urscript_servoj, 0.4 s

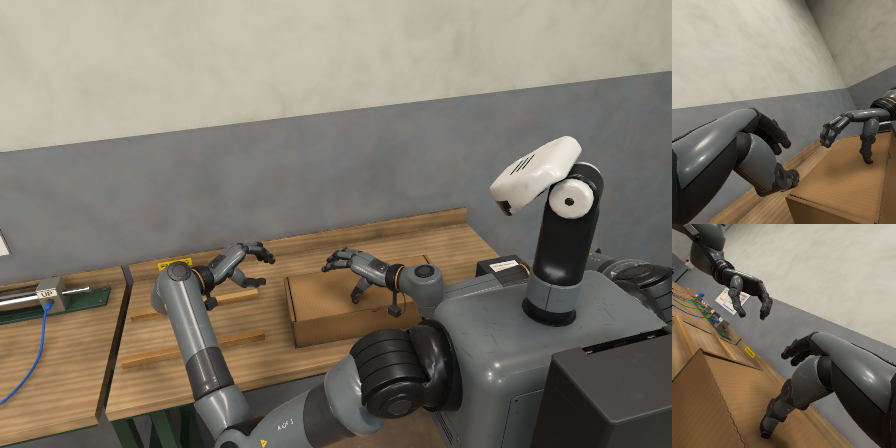R joints 58 34 -80 108 -25 -42 94, 531 179 992, 52 48 -71, 52 48 70, 90, tips 17 -7 121, 28 100 125, 6 100 125, -17 100 121. L joints 10 46 28 96 117 -79 -39, 544 361 1061, 26 -71 -65, -54 46 -71, 34, tips 17 -22 123, 26 -72 125, 6 -72 125, -15 -73 121. Torso joints 630. Base. Camera -367 383 1688, 85 -19 -50, -24 -97 -5
servoj([1.0203, 0.5991, -1.4001, 1.8784, -0.4373, -0.7406, 1.6434]) # right
rq_move(15) # right
set_thumb([0.017, -0.007, 0.121]) # right
set_index([0.028, 0.100, 0.125]) # right
set_middle([0.006, 0.100, 0.125]) # right
set_ring([-0.017, 0.100, 0.121]) # right
servoj([0.1690, 0.8046, 0.4947, 1.6755, 2.0413, -1.3702, -0.6823]) # left
rq_move(165) # left
set_thumb([0.017, -0.022, 0.123]) # left
set_index([0.026, -0.072, 0.125]) # left
set_middle([0.006, -0.072, 0.125]) # left
set_ring([-0.015, -0.073, 0.121]) # left
set_torso([0.630])
set_base([0.000, 0.000, 0.0000])

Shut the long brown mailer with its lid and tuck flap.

servoj([0.8826, 0.5469, -1.2734, 1.8851, -0.4028, -0.7138, 1.4534]) # right
rq_move(44) # right
set_thumb([0.017, -0.001, 0.123]) # right
set_index([0.027, 0.090, 0.125]) # right
set_middle([0.006, 0.092, 0.124]) # right
set_ring([-0.016, 0.090, 0.121]) # right
servoj([0.1847, 0.7980, 0.4734, 1.6821, 2.0284, -1.3592, -0.6917]) # left
rq_move(123) # left
set_thumb([0.017, -0.012, 0.123]) # left
set_index([0.027, -0.082, 0.125]) # left
set_middle([0.006, -0.082, 0.125]) # left
set_ring([-0.016, -0.082, 0.121]) # left
set_base([0.000, 0.000, 0.0002])
